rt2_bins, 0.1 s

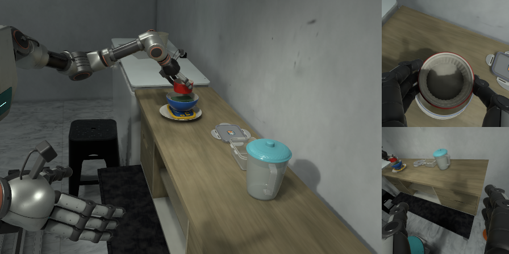R 525 -414 328, 57 70 -43, 72 -68 -15, 126, tips 0 -75 145, 23 74 147, 0 74 147, -23 74 147. L 625 696 160, 51 42 -75, 63 -77 0, 81, tips 0 51 145, 23 -46 147, 0 -48 147, -23 -44 147. Base. Camera 699 -920 717, -1 90 -43, 100 5 7

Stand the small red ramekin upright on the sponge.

0 128 128 128 128 128 128 0 128 128 128 128 128 128 128 128 128 128 128 128 128 128 124 128 128 128 121 128 128 128 128 128 128 128 128 128 128 128 128 128 128 128
